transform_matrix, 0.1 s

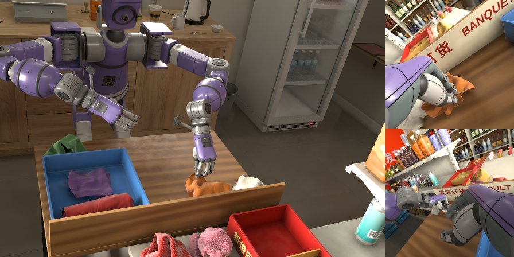R 531 -39 241, -21 84 -50, 97 25 0, 27, tips 15 26 124, 21 68 125, 4 68 125, -13 69 121. L 686 168 82, 4 0 -100, -100 1 -4, 0, tips 16 -39 126, 23 -51 126, 4 -48 126, -13 -47 121. Base. Camera 1634 -404 927, -75 41 -52, 39 91 16
right matrix: -0.127 0.969 -0.213 0.531 0.485 0.248 0.839 -0.039 0.865 0.004 -0.501 0.241; gripper: 0.027; thumb: 0.015 0.026 0.124; index: 0.021 0.068 0.125; middle: 0.004 0.068 0.125; ring: -0.013 0.069 0.121
left matrix: -0.012 -0.999 0.039 0.686 -1.000 0.012 -0.001 0.168 0.000 -0.039 -0.999 0.082; gripper: 0.000; thumb: 0.016 -0.039 0.126; index: 0.023 -0.051 0.126; middle: 0.004 -0.048 0.126; ring: -0.013 -0.047 0.121
base: 0.000 0.000 0.000

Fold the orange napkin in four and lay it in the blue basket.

left matrix: -0.025 -0.999 0.044 0.675 -1.000 0.026 0.012 0.166 -0.013 -0.044 -0.999 0.115; thumb: 0.017 -0.062 0.117; index: 0.020 -0.038 0.121; middle: 0.005 -0.042 0.123
